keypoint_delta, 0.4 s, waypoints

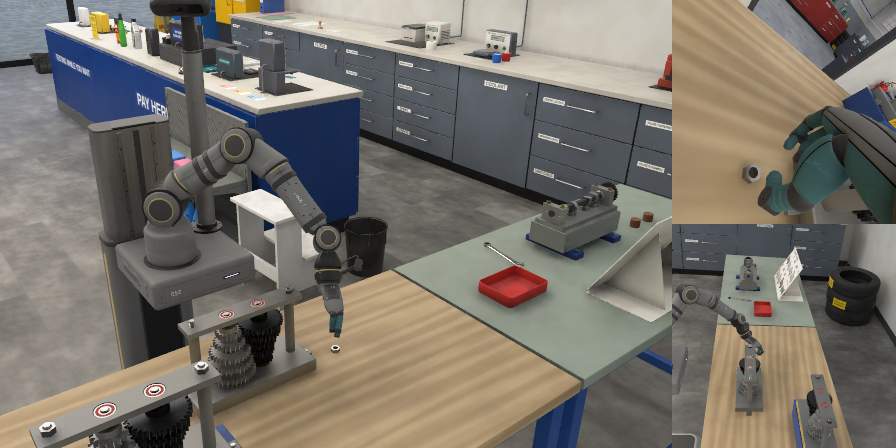R -1 857 1278, -1 100 0, 9 0 -100, 17, tips 14 18 91, 14 60 92, 5 36 62. Base. Camera 1733, 0 41 91, 100 0 0

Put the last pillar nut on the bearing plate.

R499559501501500495502499504t499501500i499500500m500500500
